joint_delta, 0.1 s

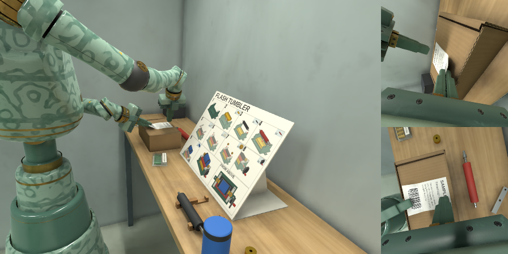R joints 56 -5 -62 52 82 -86 -20, 501 81 113, 0 35 -94, 100 0 0, 0. L joints -1 6 -48 99 -36 -81 2, 406 93 90, 86 25 -45, -47 0 -88, 0. Torso joints 437. Base. Camera 166 -911 442, 38 86 -33, 92 -39 5

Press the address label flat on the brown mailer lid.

R497476499448482535465500 L501500501496506502498499 B500500500
